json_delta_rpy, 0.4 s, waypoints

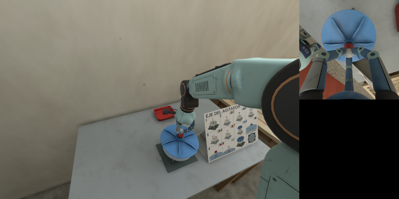R 420 -8 227, 1 0 -100, 67 -75 1, 18, tips 0 -17 146, 14 8 146, -15 9 146. Base. Camera 59 200 721, 79 -9 -61, -12 -99 0

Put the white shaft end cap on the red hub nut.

{"arm": {"position": {"x": 0.0, "y": -0.1, "z": -11.0}, "rotation": {"roll": 0.0, "pitch": -0.1, "yaw": 0.0}, "grip": 0.02, "thumb": {"thumb_x": 0.0, "thumb_y": 12.9, "thumb_z": -6.1}, "index": {"index_x": -17.0, "index_y": -9.2, "index_z": -9.6}, "middle": {"middle_x": 16.1, "middle_y": -9.3, "middle_z": -9.8}}}
